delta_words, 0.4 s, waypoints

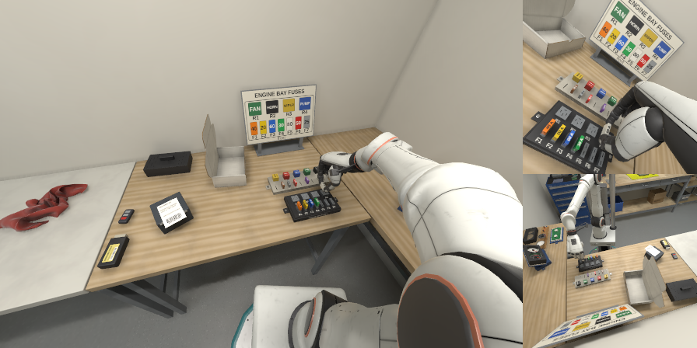R 254 516 472, 0 100 2, -22 -2 98, 8, tips 22 49 176, 22 93 178, 9 64 89, -14 61 80, -31 60 72. Base. Camera 641, 0 69 72, 100 0 0

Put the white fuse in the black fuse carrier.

R down 35 near 35 tipnear 1 close 8t503525491i504473491m500499500r500500500l501500501
